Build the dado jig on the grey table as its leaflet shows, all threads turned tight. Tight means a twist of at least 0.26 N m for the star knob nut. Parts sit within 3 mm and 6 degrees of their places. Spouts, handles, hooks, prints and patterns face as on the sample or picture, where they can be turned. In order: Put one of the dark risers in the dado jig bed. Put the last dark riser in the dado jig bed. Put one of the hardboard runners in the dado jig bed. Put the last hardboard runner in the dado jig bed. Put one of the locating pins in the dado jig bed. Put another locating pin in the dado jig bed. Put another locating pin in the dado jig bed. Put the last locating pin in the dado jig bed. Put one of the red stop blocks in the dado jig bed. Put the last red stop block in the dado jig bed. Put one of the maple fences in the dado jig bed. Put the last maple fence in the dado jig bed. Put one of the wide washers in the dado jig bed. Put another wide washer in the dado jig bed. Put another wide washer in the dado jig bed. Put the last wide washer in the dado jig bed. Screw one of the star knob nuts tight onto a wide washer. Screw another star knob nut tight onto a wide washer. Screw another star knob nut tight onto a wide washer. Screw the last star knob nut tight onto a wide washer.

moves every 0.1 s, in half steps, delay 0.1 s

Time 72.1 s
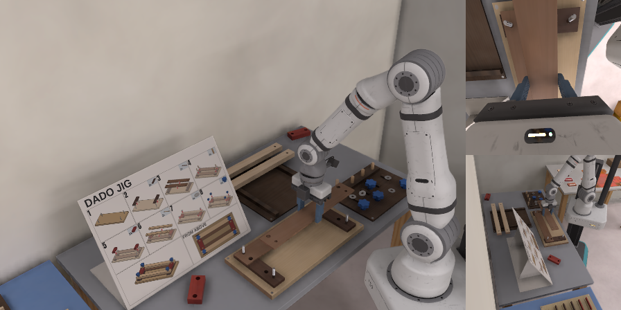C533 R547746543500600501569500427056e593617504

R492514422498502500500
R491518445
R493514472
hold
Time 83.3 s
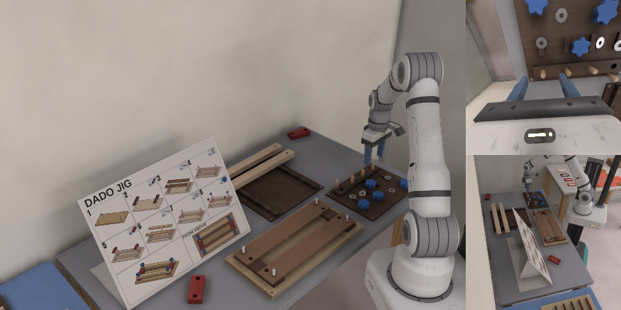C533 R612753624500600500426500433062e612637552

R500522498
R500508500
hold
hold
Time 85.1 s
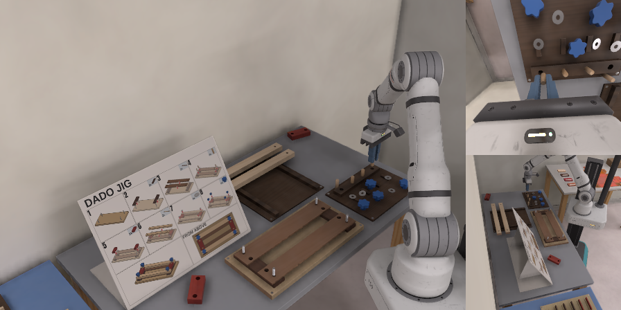C533 R611750621500600500426500433011e611634548

R446480409
R444490405
R444496405
R444500405
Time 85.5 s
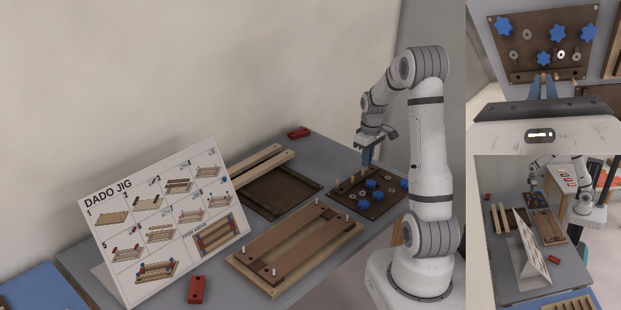C533 R600744603501600500426501433010e607625533

R442500405
R442500405
R444500405
R444502405
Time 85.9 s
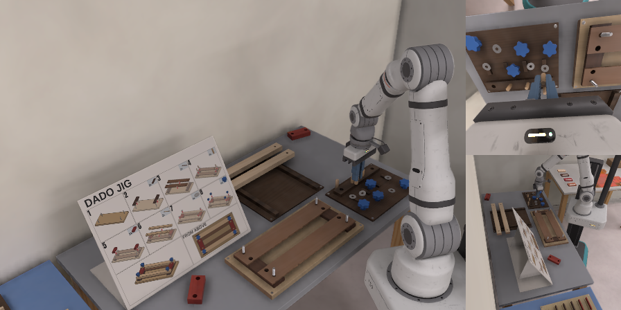C533 R588744583501600500426501433010e604619520

R444504407500500502500
R444510407
R452520420
R465528440
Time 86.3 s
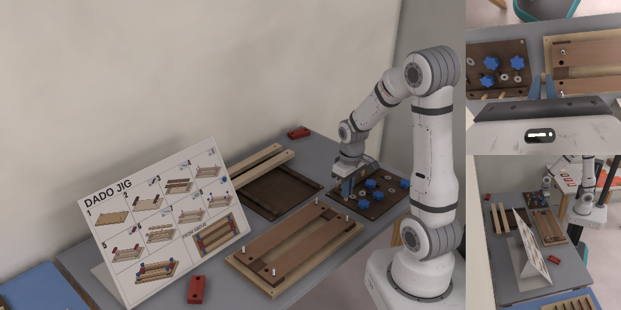C533 R578745566501600501426501433010e602616508

R478526467
R491514486
hold
hold
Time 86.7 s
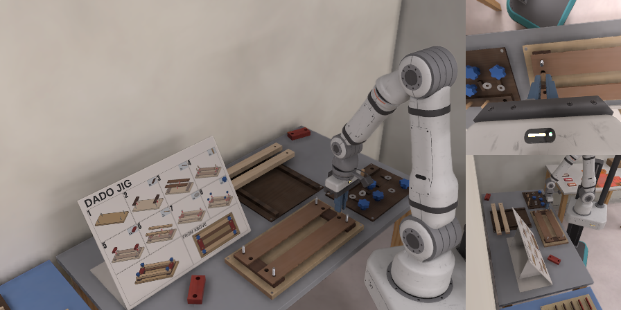C533 R572750554500600500426500433010e600616508

hold
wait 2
R500504500
R500510500
R500512502
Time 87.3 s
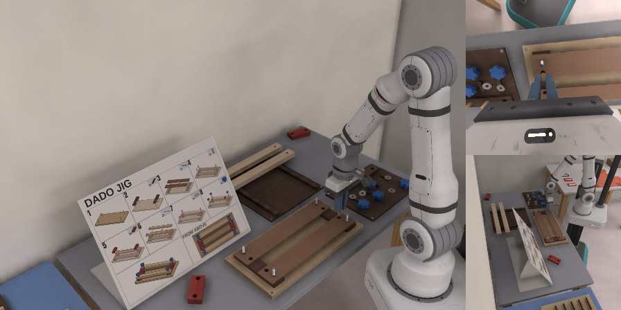C533 R572750554500600500426500433010e600616508

R500512502
R500512500
R500512498
R500510500
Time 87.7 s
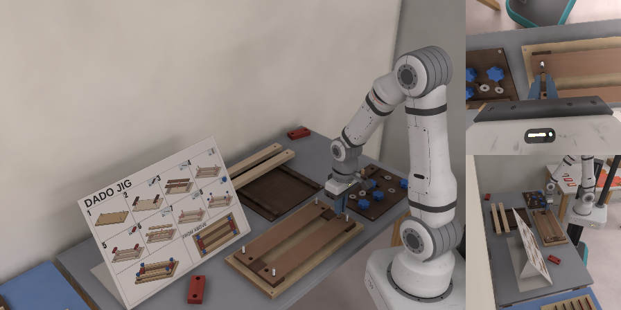C533 R572753554500600500426500433010e598617510

R500512500
R500514500
R500514498
R500514498
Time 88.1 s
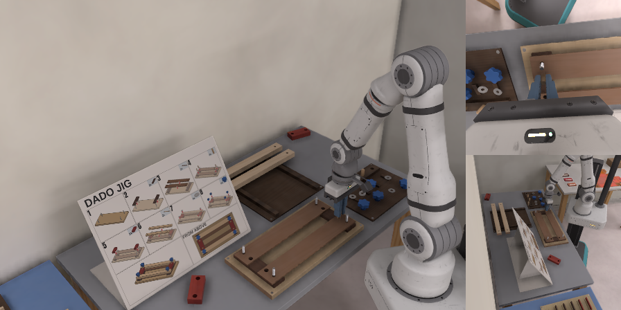C533 R572755555500600500426500433010e597618512

R502514498
R502514500
R500510500
hold
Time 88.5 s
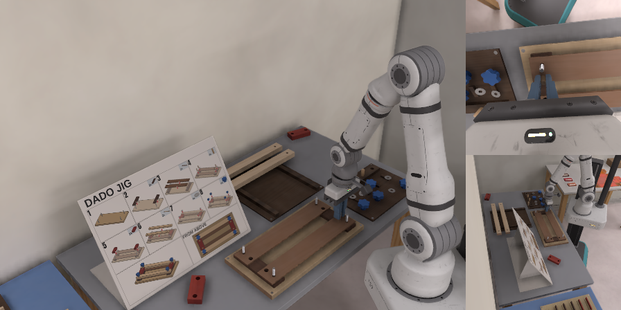C533 R572757555500600500426500433010e596618514

hold
R500500500
hold
hold
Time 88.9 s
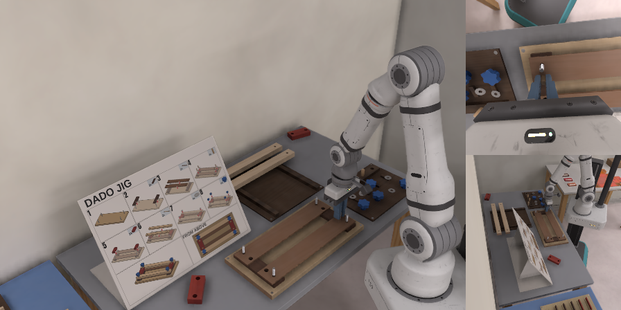C533 R571757555500600500426500433010e596618514

R500500500
R500500500500500500514
hold
hold
hold
